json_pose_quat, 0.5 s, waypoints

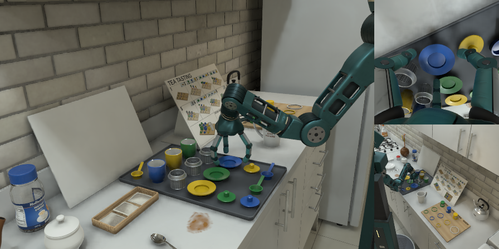R 465 -208 41, 0 0 -100, 21 98 0, 94, tips 0 -55 152, 48 28 153, -48 27 152. Base. Camera 899 746 539, -27 -90 -34, -95 30 -5
{"arm": {"position": [0.465, -0.208, 0.041], "rotation": [0.002, 0.108, 0.994, -0.001], "gripper": 0.094, "thumb": [0.000, -0.055, 0.152], "index": [0.048, 0.028, 0.153], "middle": [-0.048, 0.027, 0.152]}, "base": [0.000, 0.000, 0.000]}

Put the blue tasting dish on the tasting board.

{"arm": {"position": [0.465, -0.208, 0.029], "rotation": [0.001, 0.106, 0.994, 0.000], "thumb": [0.000, -0.056, 0.152]}}
